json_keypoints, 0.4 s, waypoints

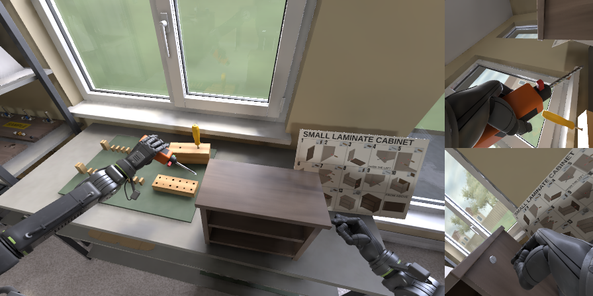R 426 -212 930, 17 99 0, 99 -17 0, 0, tips 18 36 68, 15 37 103, 5 36 63, -8 33 56, -19 32 50. L 559 321 971, 91 -12 -41, -26 60 -76, 25, tips 12 -16 106, 18 -61 108, 4 -46 101, -12 -45 98, -25 -64 93. Base. Head 12 42. Camera 135 18 1407, 73 15 -67, 21 -98 0
{"right": {"points": [405.9, -329.9, 929.7, 416.4, -209.9, 929.9, 436.1, -213.3, 930.0], "thumb": [17.9, 36.5, 67.6], "index": [15.4, 37.0, 103.5], "middle": [5.1, 36.4, 62.8], "ring": [-8.1, 33.5, 55.7], "little": [-18.8, 32.1, 49.8]}, "left": {"points": [450.4, 335.1, 1019.6, 553.2, 334.1, 953.7, 565.0, 307.3, 987.9], "thumb": [12.1, -16.0, 105.8], "index": [18.0, -60.9, 107.8], "middle": [4.0, -46.3, 100.7], "ring": [-12.3, -44.6, 97.6], "little": [-25.4, -64.0, 92.7]}, "base": [0.0, 0.0, 0.000], "head": [0.208, 0.733]}

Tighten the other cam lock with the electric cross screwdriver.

{"right": {"points": [405.5, -329.7, 929.8, 415.6, -209.7, 930.0, 436.2, -213.3, 930.0], "thumb": [18.4, 37.9, 67.1], "index": [14.8, 39.3, 103.9], "middle": [5.3, 36.7, 63.1], "ring": [-8.2, 33.2, 55.7], "little": [-18.8, 32.1, 49.7]}, "left": {"points": [378.5, 338.0, 1007.4, 481.7, 314.8, 948.8, 490.7, 305.8, 975.9], "thumb": [10.2, -39.3, 102.7], "index": [17.3, -44.1, 103.0], "middle": [4.2, -32.9, 92.1], "ring": [-8.8, -33.0, 90.8], "little": [-24.2, -64.4, 92.8]}, "base": [0.0, -0.4, 0.000], "head": [0.206, 0.733]}
